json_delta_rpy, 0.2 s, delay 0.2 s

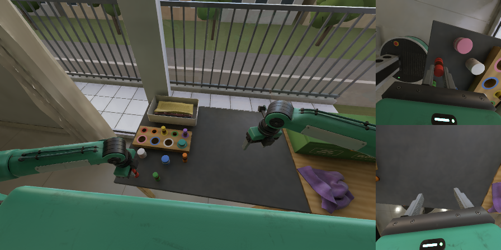R 456 -261 180, 0 0 -100, 23 -97 0, 80. L 329 280 80, -1 0 -100, 100 0 -1, 22. Base. Head 5 52. Camera 129 7 722, 61 5 -79, 9 -100 0

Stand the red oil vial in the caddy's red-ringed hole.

{"left": {"position": {"x": 9.0, "y": 0.7, "z": 17.1}, "grip": 0.12}}
